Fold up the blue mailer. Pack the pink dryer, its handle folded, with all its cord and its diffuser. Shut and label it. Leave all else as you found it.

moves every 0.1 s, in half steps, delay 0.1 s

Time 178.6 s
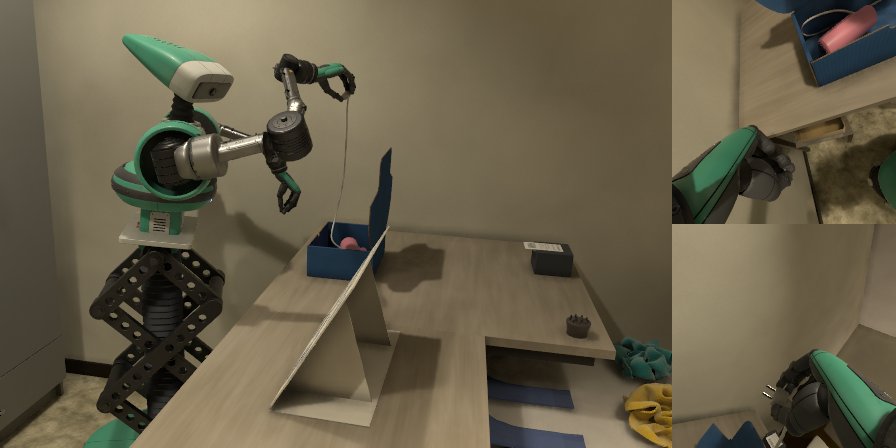C516 R506538739557573538561432540020t514528624i521563626m504562626r487556621l472558609e471557634 L459646800469595497405469489000t513458623i522450626m504450626r488449622l473447609e371570821

Ri499484495
hold
R500510502498500501500
R501546513494498509500
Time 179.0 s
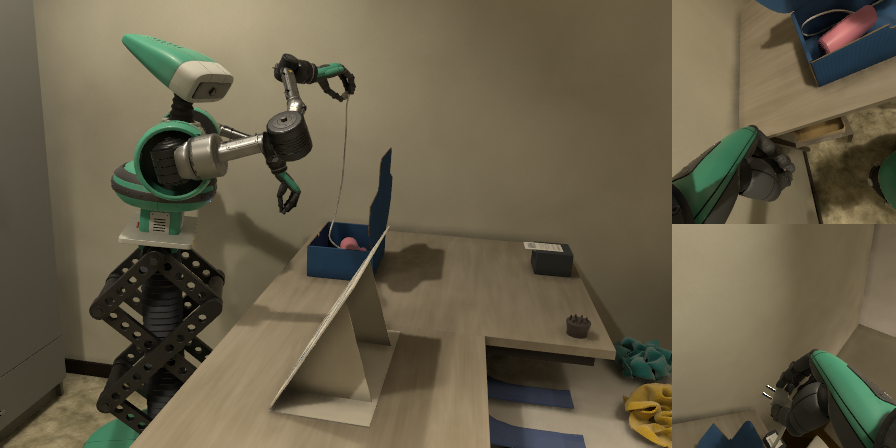C516 R506538739557573538561432540020t514527624i520563626m504562626r487556621l472558609e471557634 L459646800469595497405469489000t513458623i522450626m504450626r488449622l473447609e371570821

R504582517490496516500
R503598511487494517500
R501594494487494517500e505534481
R496588476488492515500e502534468
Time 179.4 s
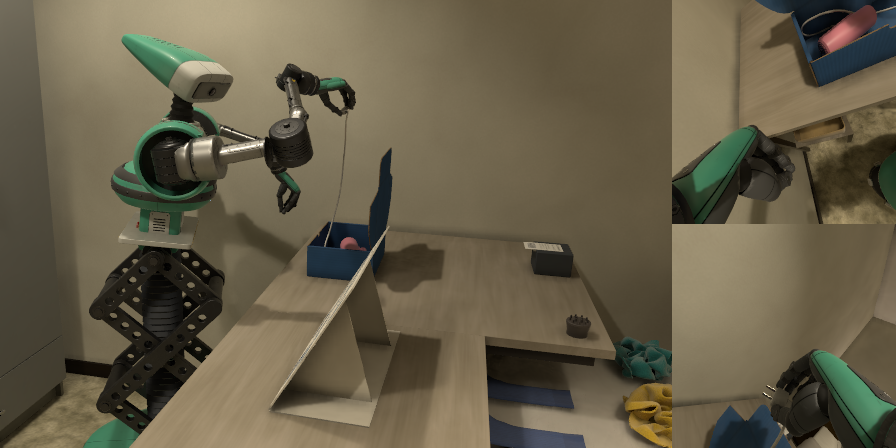C516 R506554741548581534566441547020t514527624i520563626m504562626r487556621l472558609e472564633 L459646800469595497405469490000t513458623i522450626m504450626r488449622l473447609e371570821

R493584463488492515500t503526492i500483494e499534454
R493582455488492515500t503527490i500482493m500489495
R493582453488492515500
R493584455487490517500t503531488i499481492m501488494
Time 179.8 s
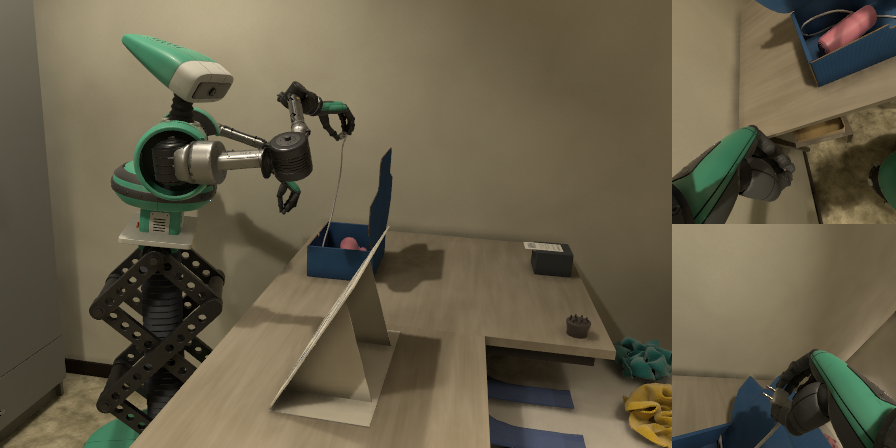C516 R505572733538588529569452555020t514527624i521563626m504562625r487556621l472558609e472571624 L459646800469595497405469489000t513458623i522450626m504450626r488449622l473447609e371570821

R493584457485492517500t504533487i499481492
R495582464486492515500t504531488i499481493m501489495e489526462
R495584472486492515500t503527490i499484494e491524471
R498584483486492515500t503525492i498485495m500490496e494526484
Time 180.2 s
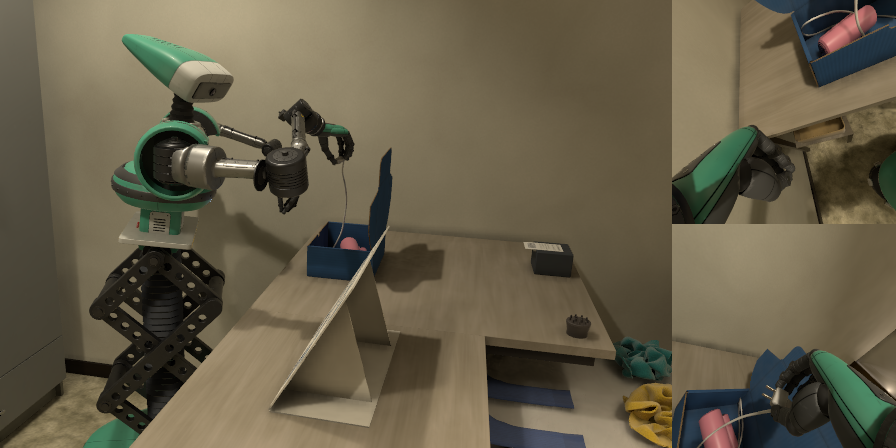C516 R503589725526594523570465562020t514527624i522562626m504562625r487556621l472558609e469577616 L459646800469595497405469489000t513458623i522450626m504450626r488449622l473447609e371570821

R500586494486492515500e497528495
R503582505488494514500e500524506
R504580516491494510500
R507576529492496506500
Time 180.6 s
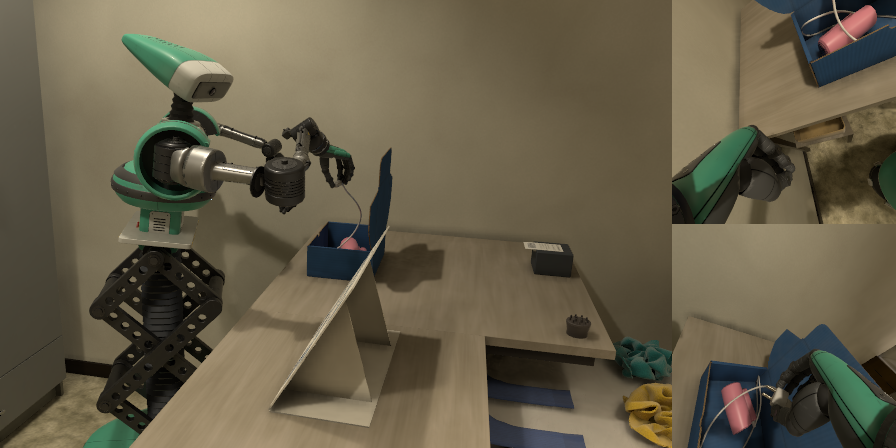C516 R503606724515598515570478568020t514527624i521563626m504562625r487556621l472558609e469583617 L459646800469595497405469489000t513458623i522450626m504450626r488449622l473447609e371570821

R509572537495496505500t504528490i499483494m500490497r500498500l500498500
R508570541495498505500t504529490
R508570539497498503500t504532488i499481493m500489496
R507568531497498503500t504536485i500478492m501488495
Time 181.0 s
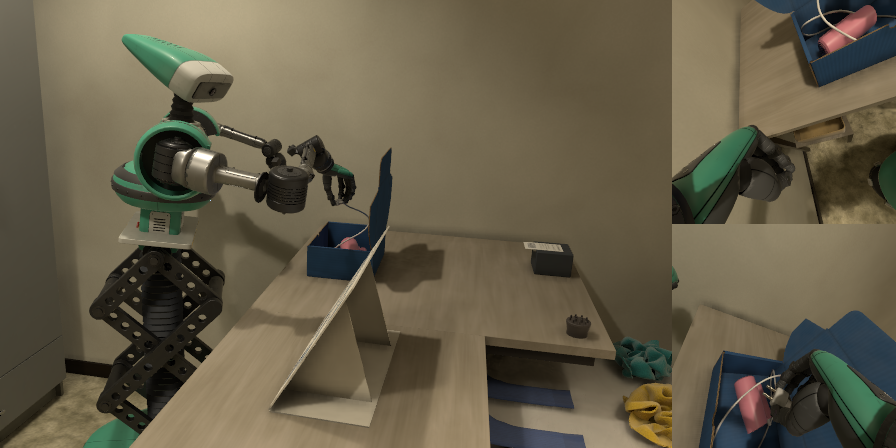C516 R504621731511599511569484571020t515527624i520563626m503562626r487555622l472556609e471589625 L459646800469595497405469489000t513458623i522450626m504450626r488449622l473447609e371570821

R504566516497496503500t505538484i500477491m501487495e499520518
R501556494495490503500t504537484
R496550474496484501500t504534486i498479492m501488495r500498500l500499500
R493546457497482503500t503532488i497480493
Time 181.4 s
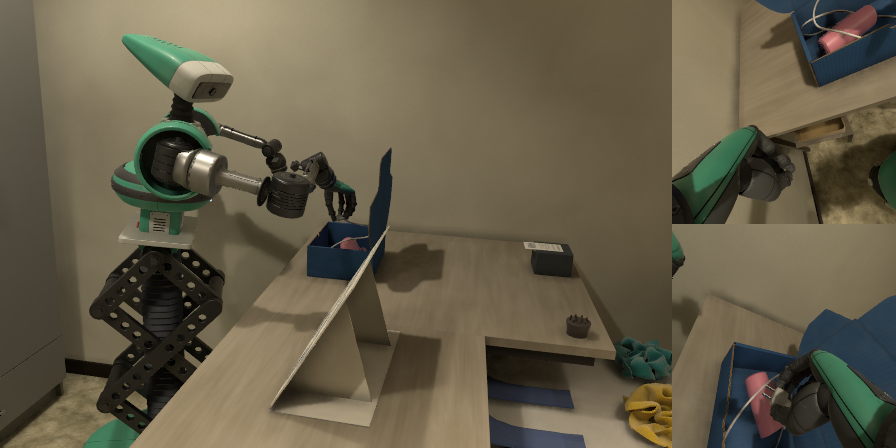C516 R505634733508599509565488575019t515528624i523562626m504562626r487555622l472556609e470592625 L459646800469595497405469489000t513458623i522450626m504450626r488449622l473447609e371570821

R491546448497482503500t503529490i497482494m500489496
R493546449497484503500r501497499
R492548459498486501500m500488496
R495550472498490501500
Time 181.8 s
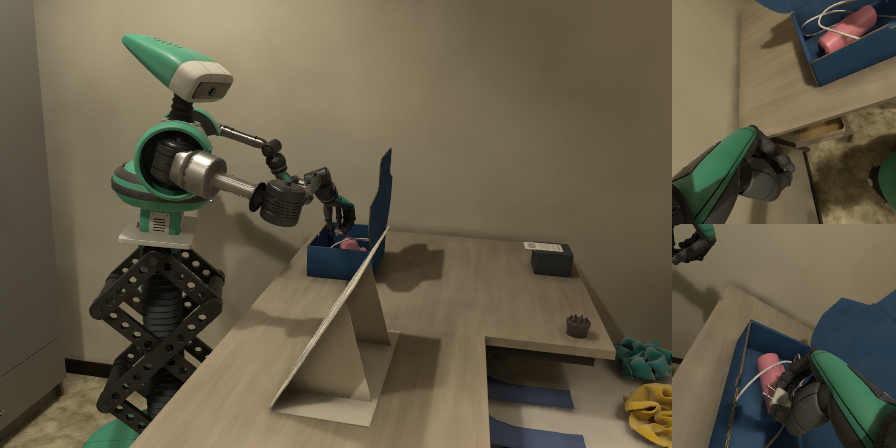C516 R503643723506600508556490582020t515527624i521563626m503562626r487554622l472555609e467596616 L459646800469595497405469489000t513458623i522450626m504450626r488449622l473447609e371570821

R496550484
R499552489500498502500
R500552492500498500500e495514497
R500554492500496500500
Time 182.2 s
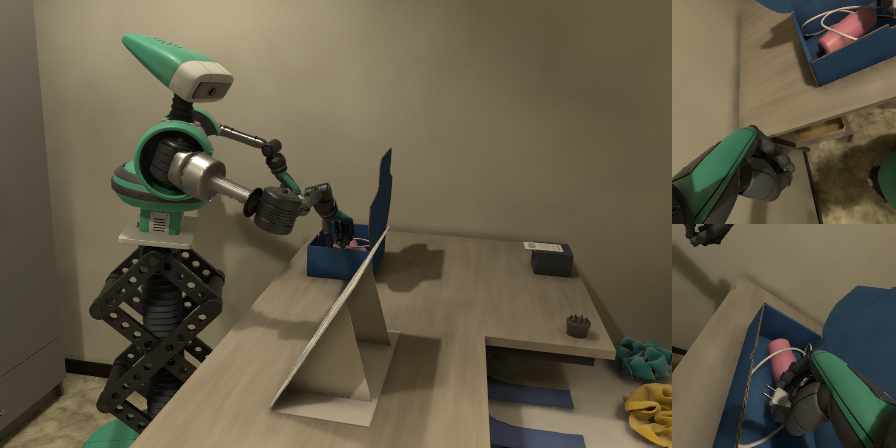C516 R502654720504600507553491584020t515527625i521563626m504562627r488554622l472555609e465599615 L459646800469595497405469489000t513458623i522450626m504450626r488449622l473447609e371570821

R500546494
R499528496500498500500
R499510498t503531489i500481493l500499500
hold
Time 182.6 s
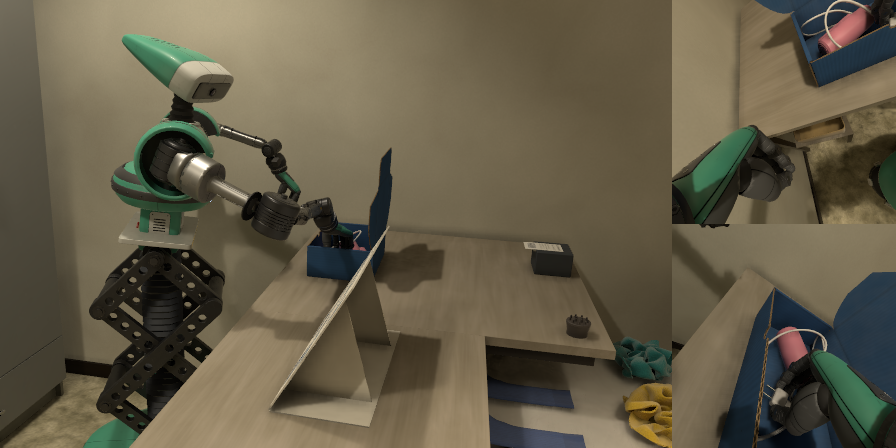C516 R502662719505600508551491585020t515527625i521562626m504561627r488554622l472555609e464601614 L459646800469595497405469489000t513458623i522450626m504450626r488449622l473447609e371570821

hold
hold
hold
R500498502
R501496502
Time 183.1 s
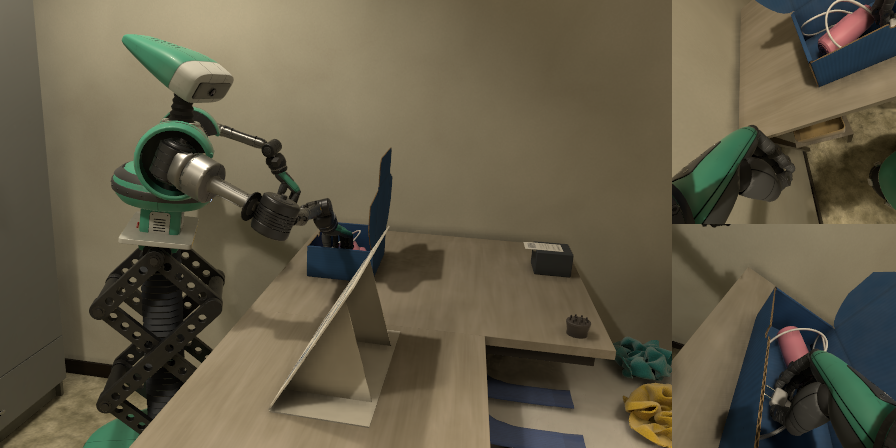C516 R502662719505600508551491585020t515527625i523562626m504562627r488554622l472554609e464601614 L459646800469595497405469489000t513458623i522450626m504450626r488449622l473447609e371570821

hold
hold
hold
Rt502529491i498482494r500499500l500501500
Rt501517495i498492497m500498497r499507501l499509502
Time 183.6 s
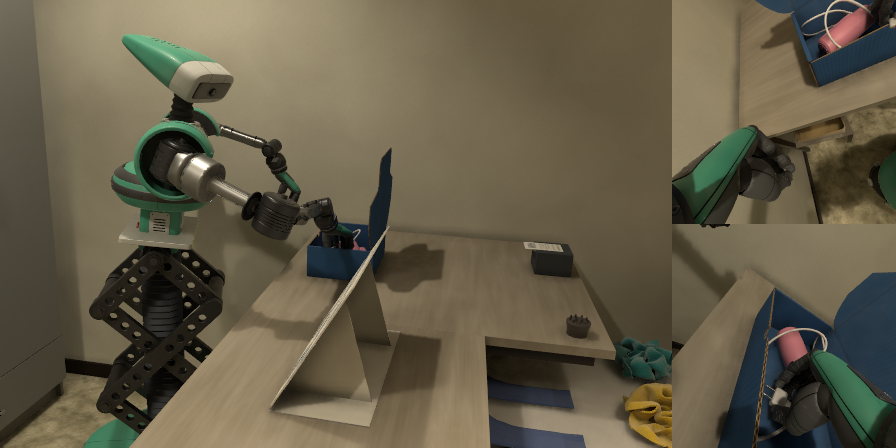C516 R502661719505600508551491585020t515527625i523562626m504562627r488554622l472554609e464601615 L459646800469595497405469489000t513458623i522450626m504450626r488449622l473447609e371570821

Rt500498499i500508499m500507498r499518500l499520501
Rt500488500i500516499m500517499r500522500l500523500
Rt500485500i499515499m500516499r501518499
Ri499512499m500513499r501512499l501511499
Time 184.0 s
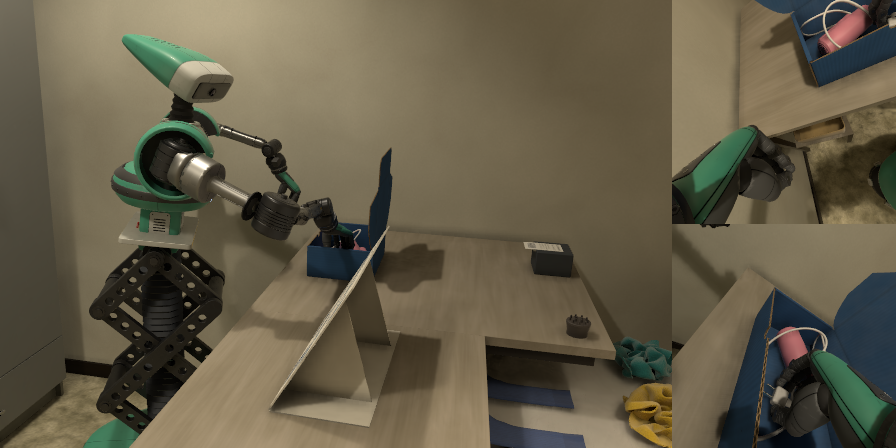C516 R502661719505600508551491585035t515522624i522572626m504572626r487571622l472574610e464601615 L459646800469595497405469489000t513458623i522450626m504450626r488449622l473447609e371570821

Rt500495500i499504500m500504500r501511498
Rr500510499
Rt500501500r500508499
hold
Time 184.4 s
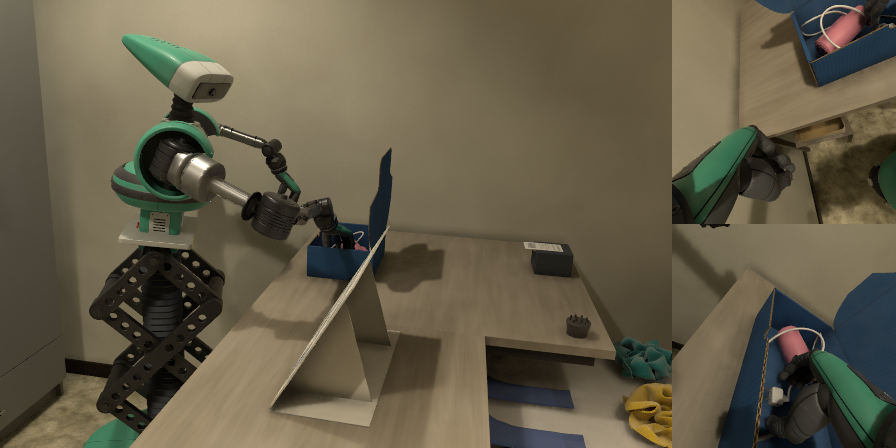C516 R502661719505600508551491585051t515513625i521580626m504580625r488583621l472582609e464601615 L459646800469595497405469489000t513458623i522450626m504450626r488449622l473447609e371570821

R500492500r500502500
R499466498500502500500r499500501
R499436498500506500500r499497501
R497414495500506500500r499495501
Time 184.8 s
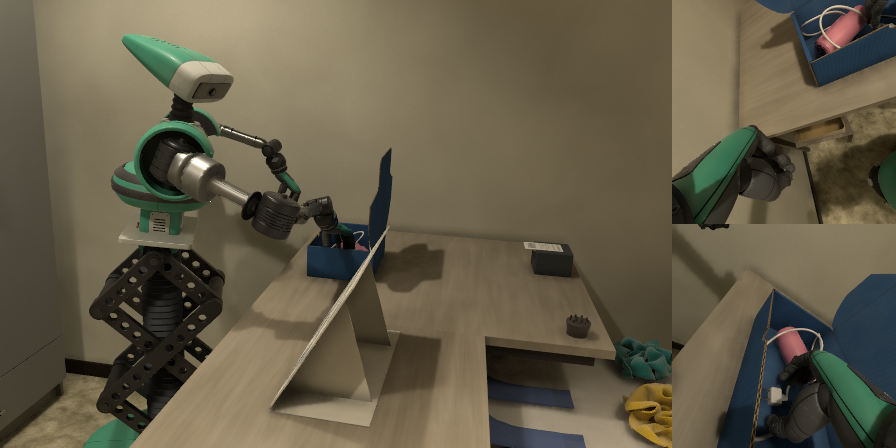C516 R502657719505600508552491585050t515514624i521579626m504580626r488585621l472582609e464599613 L459646800469595497405469489000t513458623i522450626m504450626r488449622l473447609e371570821

R498406493500506500500
R497404487500508502500r500497500e506454485
R495406472500510502500e502450478
R492408442498512501500
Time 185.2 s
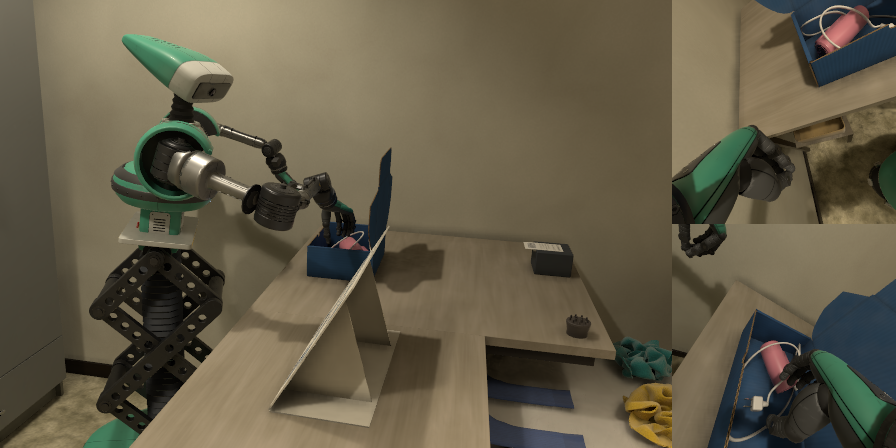C516 R502636716505600507558491581050t515514624i521579626m504580626r487580621l472582609e465591610 L459646800469595497405469489000t513458623i522450626m504450626r488449622l473447609e371570821

R487412414495514503500
R485414397495514505500
R487416391495516505500
R495418391495516503500
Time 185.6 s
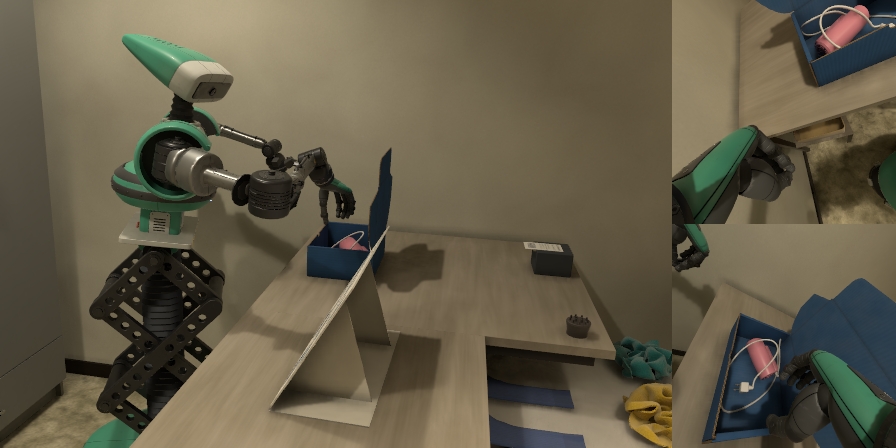C516 R499621700504600505565494576050t515514624i521579626m504580626r487580621l472582609e458582595 L459646800469595497405469490000t513458623i522450626m504450626r488449622l473447609e371570821

R507420392497518503500
R527420393500526502500e448466445
R544422392500534498500e450464454
R561424392501540496500
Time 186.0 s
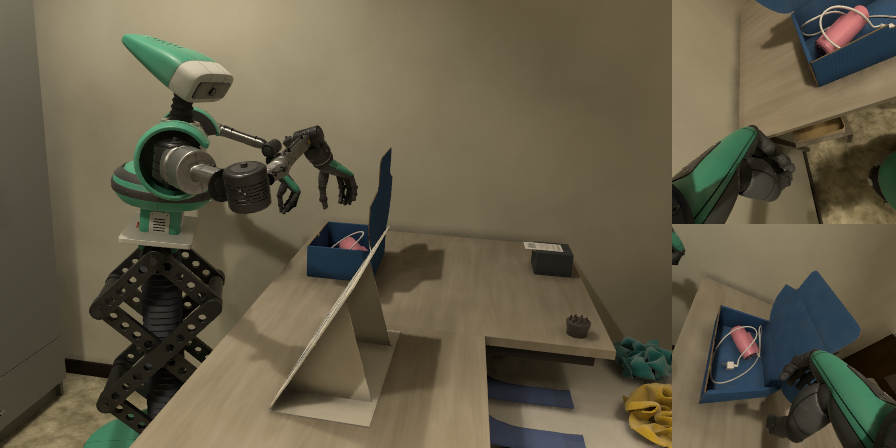C516 R503603675505600503578494562050t515514624i521579626m504580626r487580621l472582609e447576584 L459646800469595497405469489000t513458623i522450626m504450626r488449622l473447609e371570821

R571426392503540497500
R573432393503540497500
R570440390501540494500
R563456384500540494500
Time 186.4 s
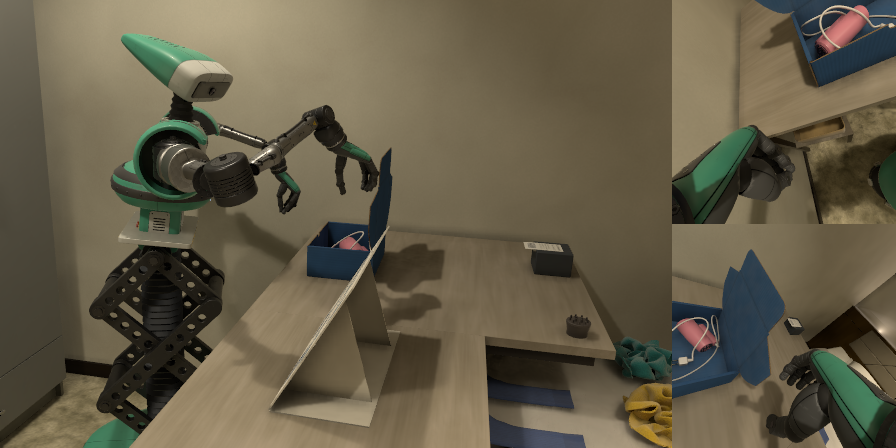C516 R515590656508600504591491541050t515514624i521579626m504580626r487580621l472582609e441572580 L459646800469595497405469489000t513458623i522450626m504450626r488449622l473447609e371570821

R555470376498538493500
R547486365496536491500
R542496360494536490500
R540502360494536490500
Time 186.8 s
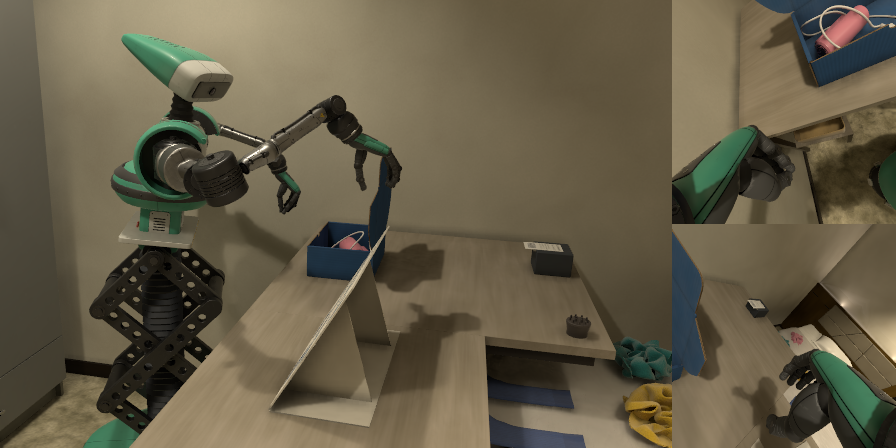C516 R526585630514599500598486516050t515514624i521579626m504580626r487580621l472582609e434573575 L459646800469595497405469489000t513458623i522450626m504450626r488449622l473447609e371570821

R536502361494534492500
R526502360494534492500
R515500359494534492500
R502502356494534490500
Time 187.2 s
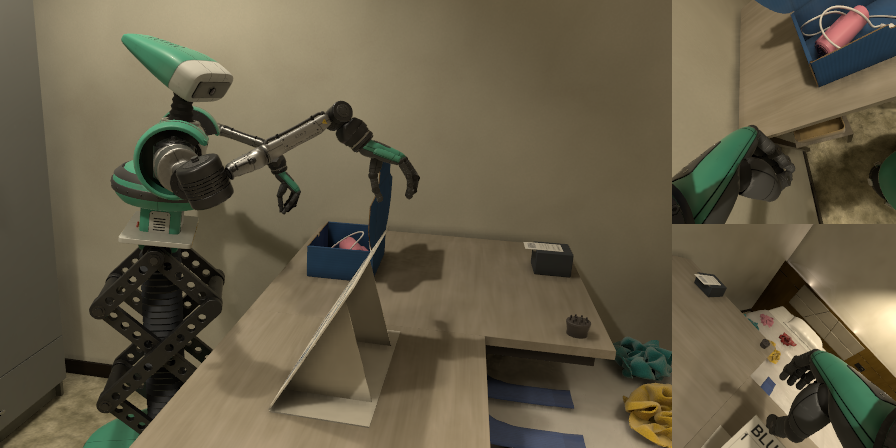C516 R533585602518598493598481493050t515514624i521579626m504580626r487580621l472582609e428573572 L459646800469595497405469489000t513458623i522450626m504450626r488449622l473447609e371570821

R494500356494534490500
R488498354496534491500
R487498356496534493500
R481500357496534493500
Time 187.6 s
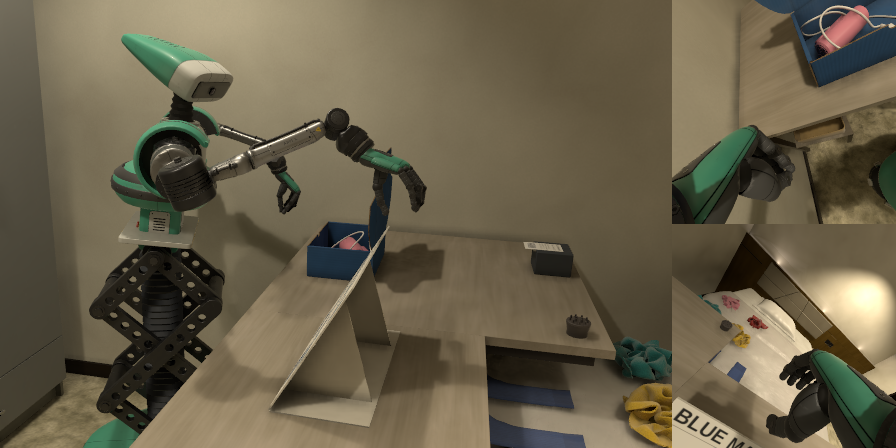C516 R531585572521597485592475471050t515514624i521579626m504580626r487580621l472582609e420573570 L459646800469595497405469489000t513458623i522450626m504450626r488449622l473447609e371570821

R474500359494532492500
R464498361494532492500
R452496366494532492500
R443496368496532493500e463502491
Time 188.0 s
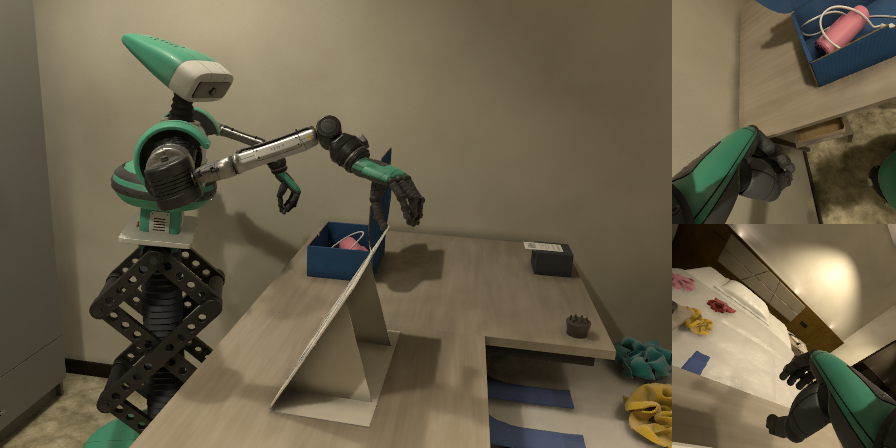C516 R525585543522595477582470452050t515514624i521579626m504580626r487580621l472582609e413573568 L459646800469595497405469489000t513458623i522450626m504450626r488449622l473447609e371570821

R437496368496530493500e465504493
R436498370496530493500e469506494
R434496372496530493500
R430498377496530493500
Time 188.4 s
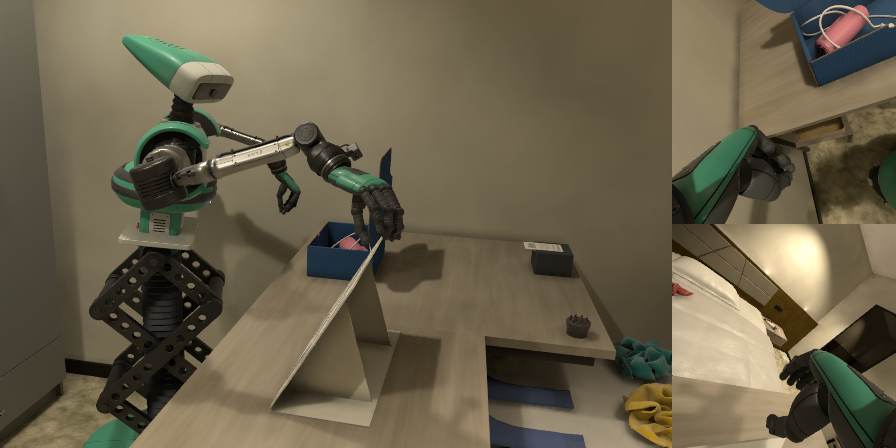C516 R512584516521593470568464436050t515514624i521579626m504580626r487580621l472582609e407573567 L459646800469595497405469489000t513458623i522450626m504450626r488449622l473447609e371570821

R423500381496530493500
R416498392494530492500
R408498398495530495500
R405498405495528495500
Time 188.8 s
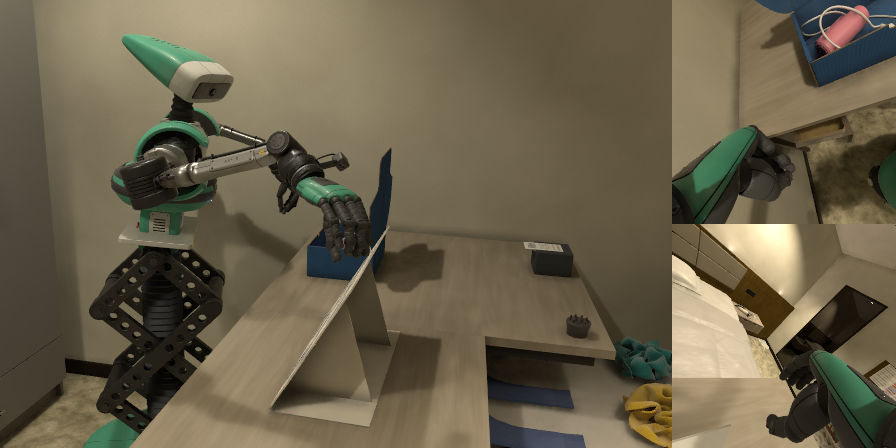C516 R496584493519591463552459425050t515514624i521579626m504580626r487580621l472582609e401573567 L459646800469595497405469489000t513458623i522450626m504450626r488449622l473447609e371570821

R402498407496526493500e476508498
R400500406496526493500e482506497
R403498405496528493500
R403498405495528495500
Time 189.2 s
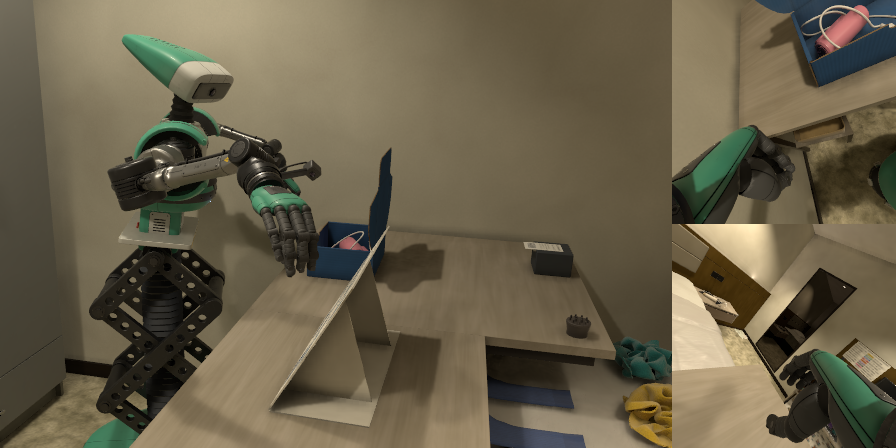C516 R473584471515589458533455417050t515514624i521579626m504580626r487580621l472582609e397573567 L459646800469595497405469489000t513458623i522450626m504450626r488449622l473447609e371570821

R416500418497524495500
R448500452499514498500
R484500483498506500500
R502498500
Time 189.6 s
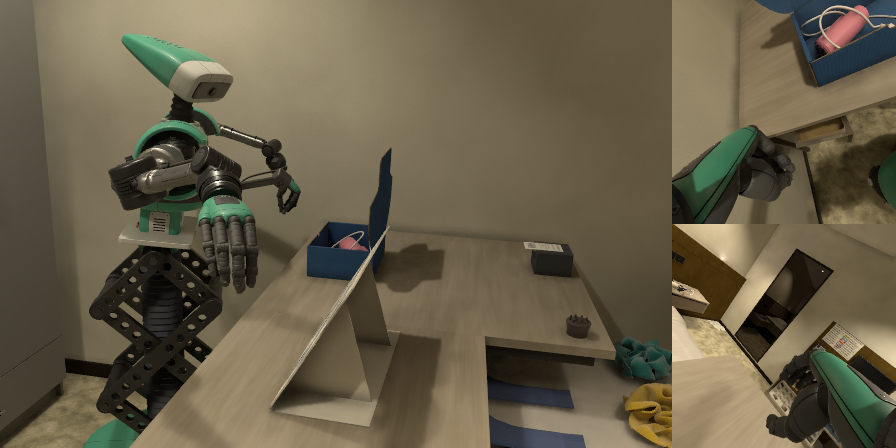C516 R461584460512589455522454414050t515514624i521579626m504580626r487580621l472582609e399573567 L459646800469595497405469489000t513458623i522450626m504450626r488449622l473447609e371570821

hold
hold
hold
B500500501
B502499507
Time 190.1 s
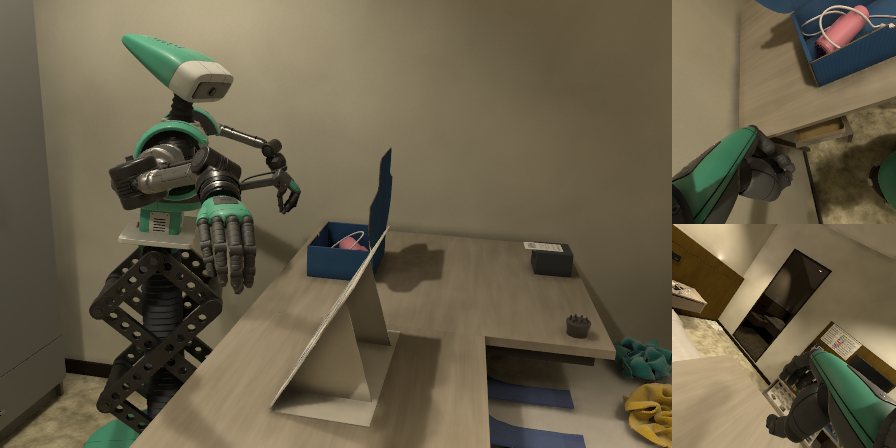C516 R462584460512588455522453415050t515514624i521579626m504580626r487580621l472582609e399573567 L459646800469595497405469489000t513458623i522450626m504450626r488449622l473447609e371570821

B504498517
Lt502498500 B506498529
B508497539
B511496549
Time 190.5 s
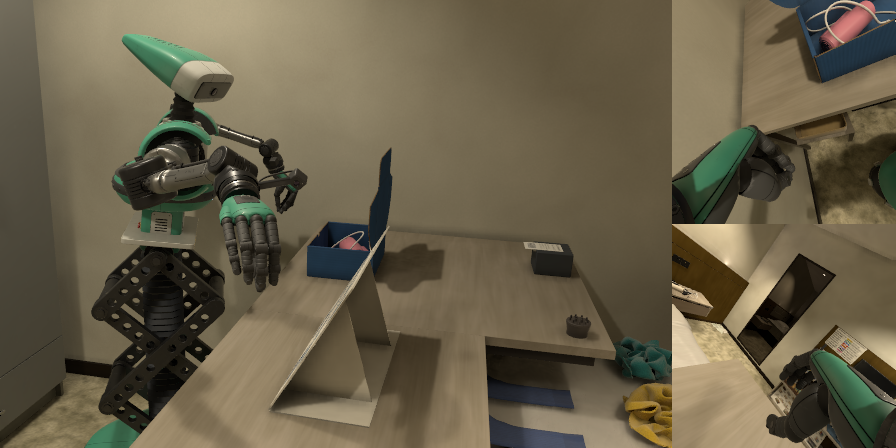C516 R477584464514588455527453416050t515514624i521579626m504580626r487580621l472582609e410573568 L454646803470595495406469484000t514458623i522449626m504450626r488449622l473447609e364570820

B513496558
B514496566
B516495573
B517494579
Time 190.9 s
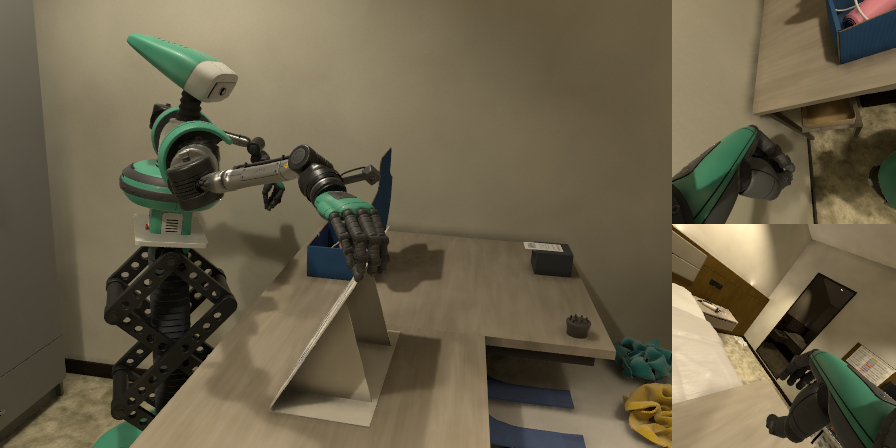C516 R526584486523588459543453423050t515514624i521579626m504580626r487580621l472582609e438573574 L438646814471595489411469466000t514457623i522449626m504450626r488449622l473447609e348570813

Lt501499499 B518494583
B518494585
B519494586
Lt501499500 B518494585
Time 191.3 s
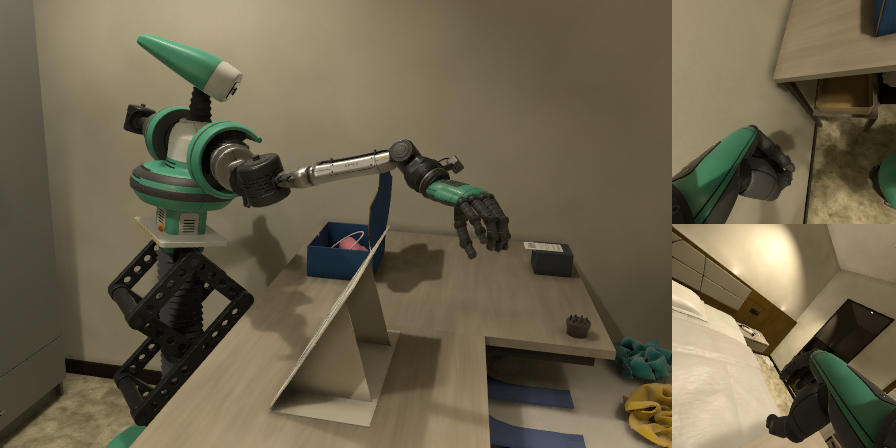C516 R572584518531588464558453433050t515514624i521579626m504580626r487580621l472582609e473573588 L419646821474595484420469449000t514458623i522449626m504450626r488449622l473447609e329570800

B518494583
B517495579
B516495574
B514495567
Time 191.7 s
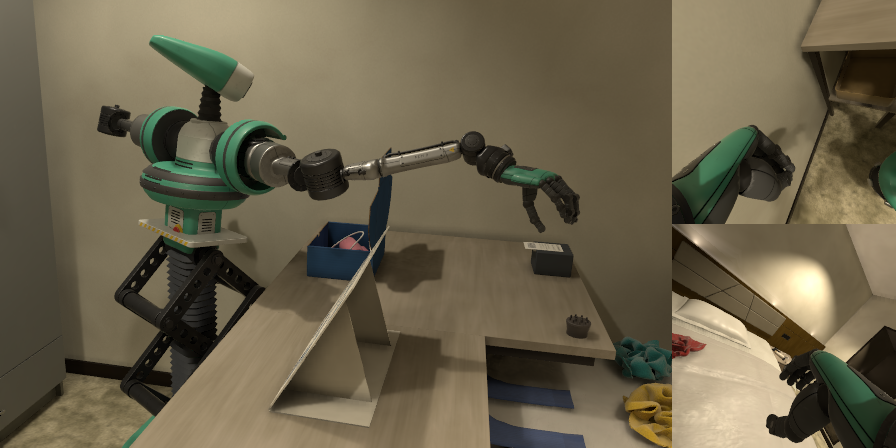C516 R619584570538588473573453450050t515514624i521579626m504580626r487580621l472582609e501573610 L394646825479595478435469430000t514458623i522449626m504450626r488449622l473447609e314570784

B513495559
B511497549
B509497540
B506498529
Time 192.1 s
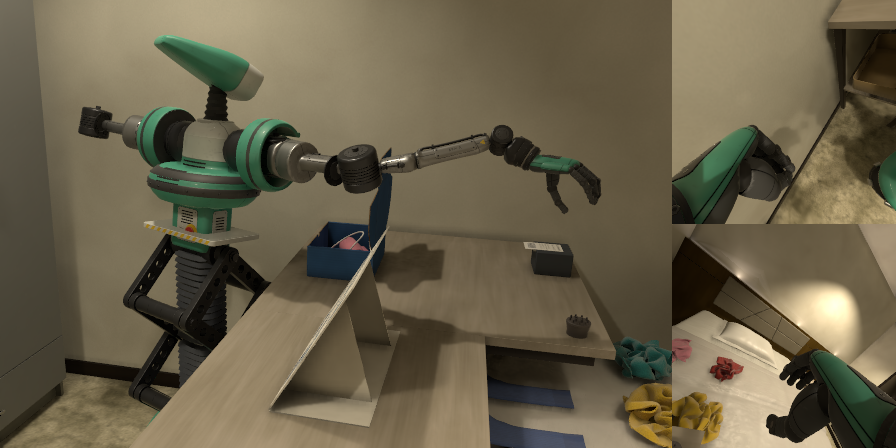C516 R638584601542588478579453460050t515514624i521579626m504580626r487580621l472582609e517573627 L381646824482595475445469422000t514458623i522449626m504450626r488449622l473447609e306570772

B504498518
hold
hold
hold
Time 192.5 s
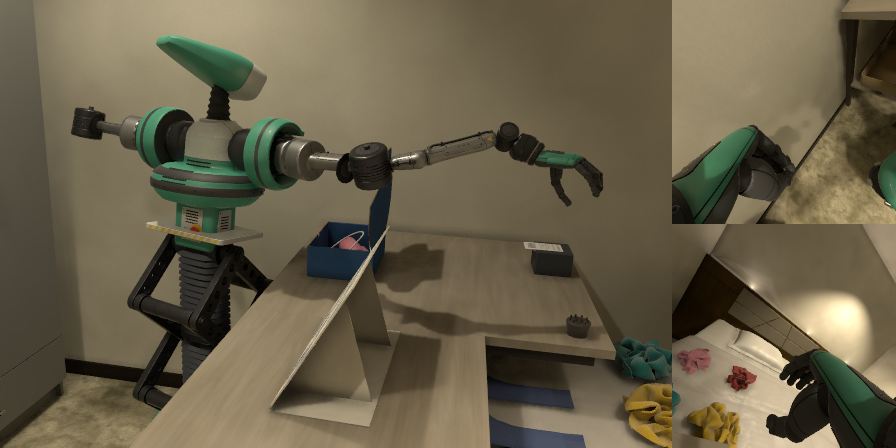C516 R643584612543588480580453463050t515514624i521579626m504580626r487580621l472582609e520573631 L377646823483595474449469420000t514458623i522449626m504450626r488449622l473447609e305570769

hold
hold
R500502500 L500502500
R500510500e500504500 L500510500e503500503
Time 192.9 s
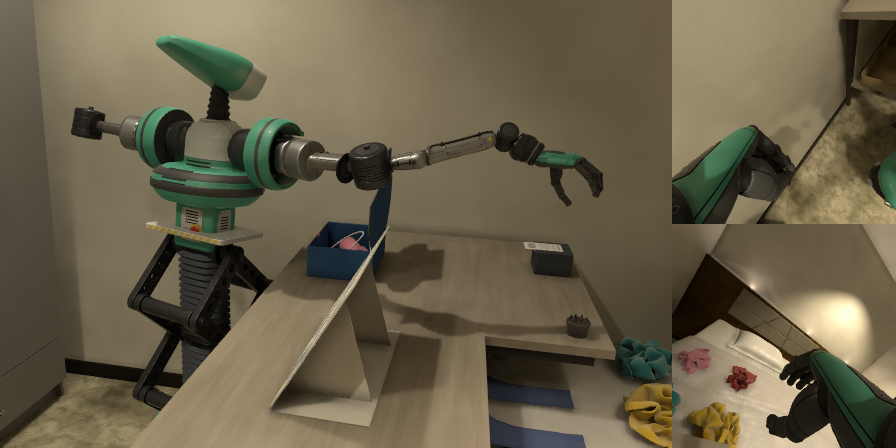C516 R643584612543588480580453464050t515514624i521579626m504580626r487580621l472582609e520573630 L377646824483595474449469420000t514458623i522449626m504450626r488449622l473447609e305570769

R502524500e500512502 L500524500e505506505
R501540502e500524502 L500540500e507514506
R501550502498500501500e498530501 L501550502500500500500e508518508
R501552502e498532501 L500554500e510520509
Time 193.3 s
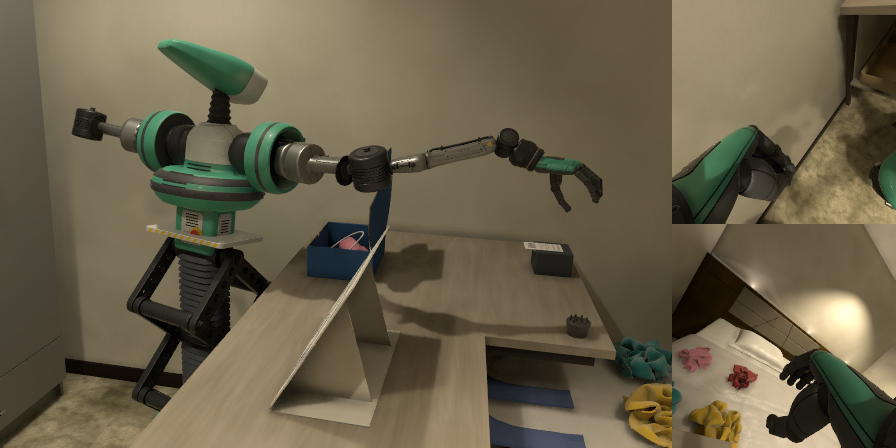C516 R643590612543588480580453463050t515514624i521579626m504580626r487580621l472582609e519577631 L377652823483595474449469420000t514458623i522449626m504450626r488449622l473447609e306572770

R500542502e499530504 L500542500e509520506
R498538500e499532504 L500538500500500500500e508522502
R500544500e499538506 L500544500e509524504
R501542502e500538506 L500544500e510522502
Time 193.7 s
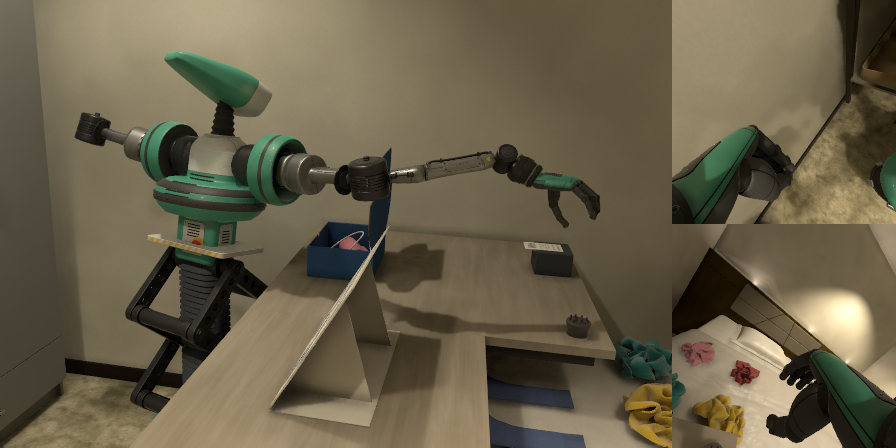C516 R643599613542588479581453464050t515514624i521579626m504580626r487580621l472582609e519584631 L377662823483595474449469420000t514458623i522449626m504450626r488449622l473447609e308577771

R500540500e499538506 L500542500e510522502
R500540500e499538506 L500542500e512522503
R499538498e500538506 L500538500e512520501
R500540498e500538508 L500538500e514518502
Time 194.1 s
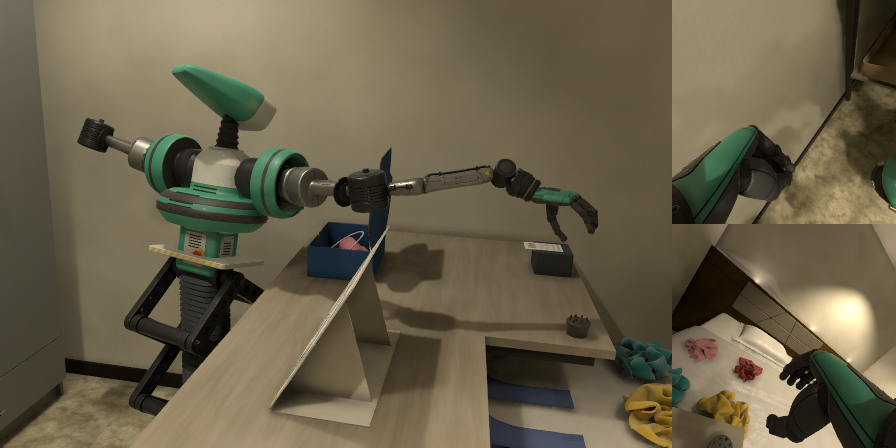C516 R643609613542588479581453464050t515514624i521579626m504580626r487580621l472582609e519591633 L377672823483595474449469420000t514458623i522449626m504450626r488449622l473447609e310581772

R500540500e500540508 L498538500e515518500
R500540500e500540508 L500538500e516516500
R499536498e498540508 L500536500e519512499
R497528497502500499500e499540510 L500530498e520510493
